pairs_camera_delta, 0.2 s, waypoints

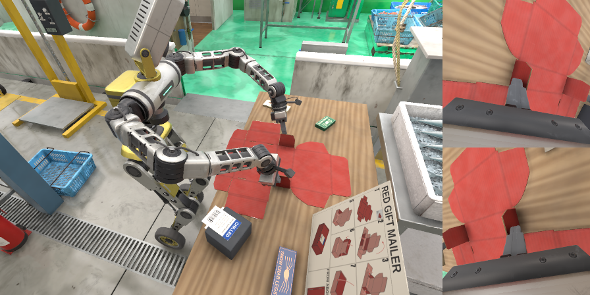R 219 125 920, 45 47 76, -28 88 -38, 0. L 298 -64 1109, 26 91 32, -25 39 -89, 0. Base. Camera 811, -6 -72 -70

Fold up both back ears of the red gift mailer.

R: position x=+11 y=-15 z=+31 rotation rx=-1.1 ry=-5.4 rz=+0.6 | L: position x=-7 y=+31 z=-17 rotation rx=+0.4 ry=+0.3 rz=+0.6 | base forward=-1 left=+0 turn_left=+0.0
